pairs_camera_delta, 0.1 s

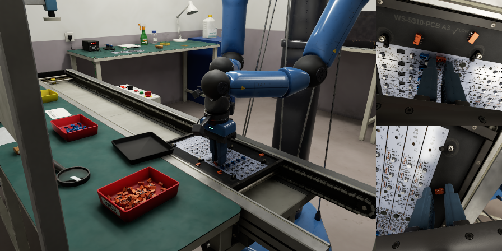R 104 30 1042, 0 93 37, 32 -35 88, 20. L 90 94 889, 9 89 44, -65 -28 70, 13. Base. Camera 1215, 0 -93 -37

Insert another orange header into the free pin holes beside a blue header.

R: position x=+0 y=+0 z=+0 | L: position x=+0 y=+1 z=+0 rotation rx=+0.1 ry=+0.0 rz=+0.0 grip=-12 | base forward=+0 left=+0 turn_left=+0.0
